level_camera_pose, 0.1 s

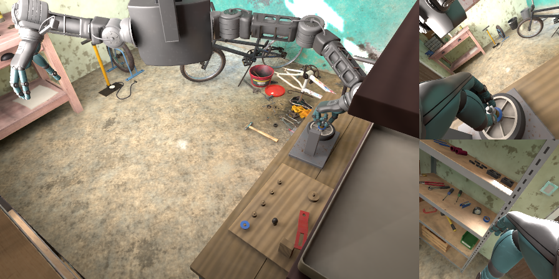R -561 479 757, 12 99 -8, -49 -1 -87, 96, tips 15 -12 123, 21 106 124, 4 106 125, -13 107 122. L 420 787 863, -1 100 0, 81 1 -58, 10, tips 15 -35 124, 24 -61 125, 6 -59 125, -10 -43 56. Base. Camera 882, -4 70 71, 100 6 0
R360620439512599492451499413096t500500500i500500500m500500500r500500500 L605697466499600500581501442010t500500500i500500500m500500500r500500500 B500500500

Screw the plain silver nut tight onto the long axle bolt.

L605697466500600501581500442000t501490497i498508497m500502499r500500501
